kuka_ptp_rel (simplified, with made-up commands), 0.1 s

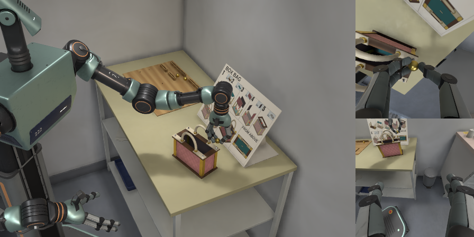R joints -21 46 137 70 -48 60, 411 -153 216, 50 71 -50, 82 -58 0, 126, tips 0 -75 146, 12 74 147, -12 74 147. L joints 48 17 61 12 -110 166, 624 381 167, 0 1 -100, 100 -9 0, 13, tips 0 15 145, 12 -14 146, -12 -16 146. Torso joints 804. Base. Camera 941 -820 1251, -30 72 -62, 92 39 1

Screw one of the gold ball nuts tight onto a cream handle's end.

R: PTP_REL {A1 -0.06, A2 0.14, A3 0.01, A4 0.06, A5 0.14, A6 0.02}
L: PTP_REL {A1 -0.03, A2 -0.01, A3 0.08, A4 0.00, A5 -0.05, A6 0.02}
L: GRIP(0.0)
